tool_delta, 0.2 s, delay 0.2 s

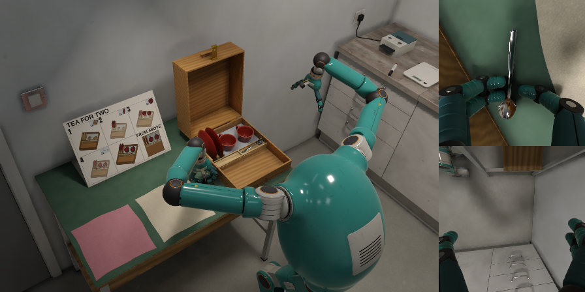R 480 1238 1596, -8 99 9, -60 -12 79, 126, tips 0 -91 135, 12 89 136, -12 90 136. L 8 1443 1234, 18 98 4, -96 19 -20, 17, tips 0 18 129, 12 -17 131, -12 -17 130. Base. Camera 1446, 4 70 71, 100 -5 0

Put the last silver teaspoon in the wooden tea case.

R500500500t500499500i500500500m500500500 L500500499500500500490t500495500i500505500m500505500 B500500500
